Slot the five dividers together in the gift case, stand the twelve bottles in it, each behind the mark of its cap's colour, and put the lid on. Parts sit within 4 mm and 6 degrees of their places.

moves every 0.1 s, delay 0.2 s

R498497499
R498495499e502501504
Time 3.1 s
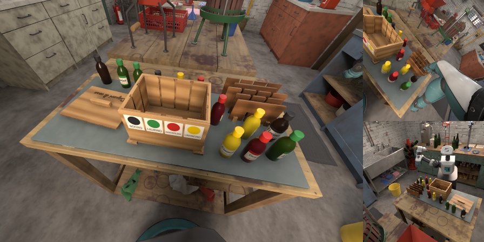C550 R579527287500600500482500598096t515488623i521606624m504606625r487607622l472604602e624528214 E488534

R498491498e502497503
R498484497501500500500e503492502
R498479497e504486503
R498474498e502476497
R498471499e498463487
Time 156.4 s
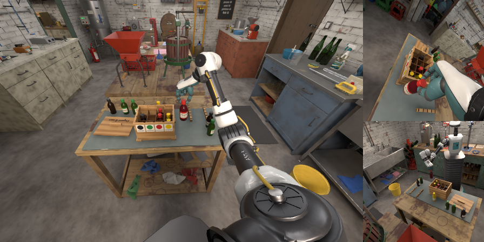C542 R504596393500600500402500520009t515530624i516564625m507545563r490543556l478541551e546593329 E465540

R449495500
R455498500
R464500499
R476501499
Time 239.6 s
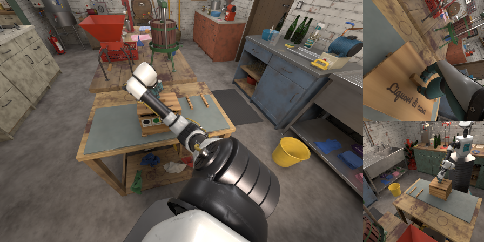C547 R473616398530595502473507596012t516533625i523560625m507560625r490543556l478542551e515610329 E442546

R502498502
R502498502
R502499501501500500500
R501501499503500499500
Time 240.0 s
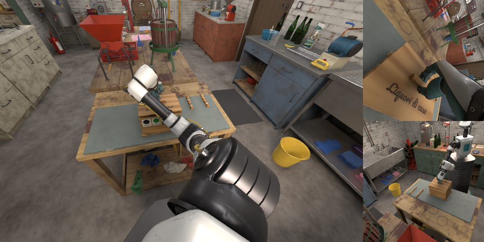C547 R473618398530595502473507596012t516533625i524561626m507560625r490543556l478542551e516611328 E442546

R501503498503500498500
R501504497503500498500
R501502497
hold
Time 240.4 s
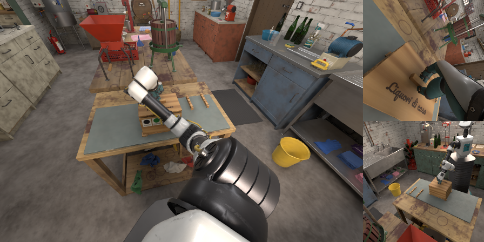C547 R473618399531595504473505596012t516533625i524561626m507560625r490543556l478542551e516612328 E442546

R501500498
hold
hold
R501500498t499511497i499495498m499495498
Rt500499500i500499500m500499500
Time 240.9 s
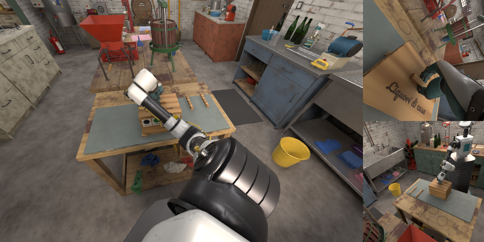C547 R473619399532595506473502596013t516532625i524561626m507560625r490543556l478542551e516613327 E442546

Rt500498500i500502500m500502500
Rt500496500i500504500m500504500
Rt499494500i500508500m500508500r500499502l500499501
Ri500508500r500500504l501497503
Rt499497499i500508500m499504500r500499504l500499504
Rt499500499r500498506l500499503
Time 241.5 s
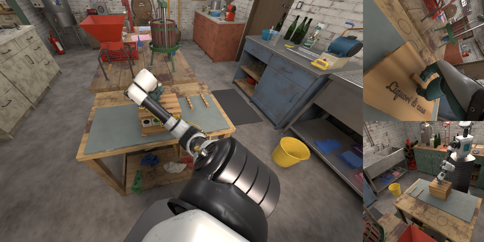C547 R473620399532595506473503596024t516527625i524564625m507566625r490542557l478541551e516613327 E442546

Rr500498505l501499506
Ri500504501r500499504
R499496499
R499490499i500503501r500500502
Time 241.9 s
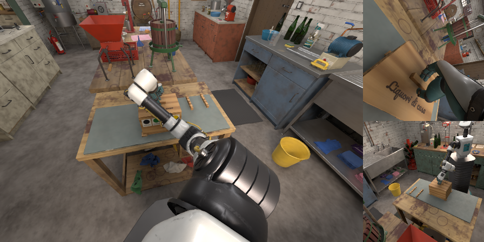C547 R473620398532595506473503596028t515526624i523568625m506568625r490540564l479539557e516613327 E442546

R499480499i500500501
R500471498i500497500
R500466498
R500466498i500497499
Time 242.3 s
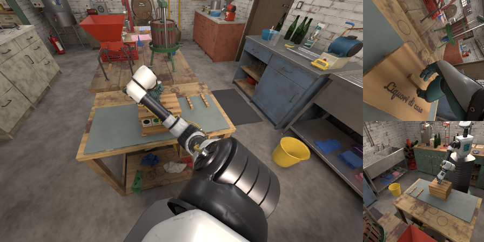C547 R473615398532595506473503596029t515526624i523571626m506568625r490540566l479539559e515612327 E442546

R500471499
R501480499i500499500
R501488499
hold
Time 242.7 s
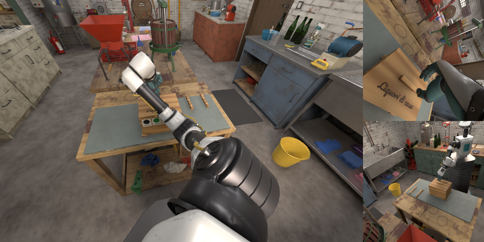C547 R473603398532595506473503596027t515526624i523568625m506568625r490540566l479539559e510607331 E442546

hold
hold
hold
hold
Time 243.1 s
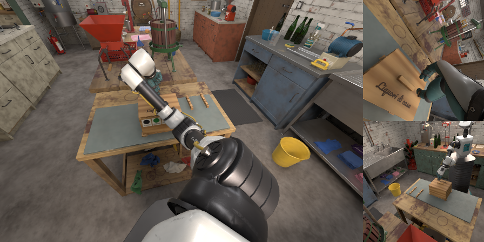C547 R473602398532595506473503596027t515526624i523568625m506568625r490540566l479539559e509606332 E442546

hold
hold
hold
hold
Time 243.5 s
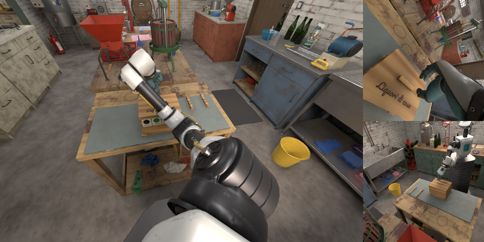C547 R473602398532595506473503596027t515526624i523568625m506568625r490540566l479539559e509606332 E442546

hold
hold
hold
hold
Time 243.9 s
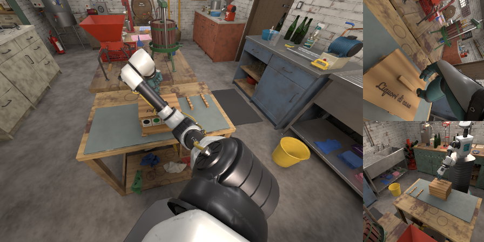C547 R473602398532595506473503596027t515526624i523568625m506568625r490540566l479539559e509606332 E442546

done
